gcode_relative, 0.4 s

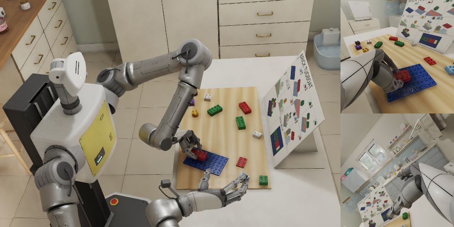R 635 -130 272, 23 96 -14, 97 -21 15, 104, tips 9 -10 133, 25 112 135, 7 113 135, -11 113 131. L 465 128 44, 53 -10 -84, -22 -98 -1, 13, tips 15 -31 134, 17 -72 135, 7 -48 68, -11 -47 61. Camera 791 -843 1216, -29 68 -68, 95 29 -11

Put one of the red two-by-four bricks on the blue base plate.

T2 G91 G1 X-0.3 Y-1.3 Z-2.7 A-0.4 B0.2 C1.0 S0.5
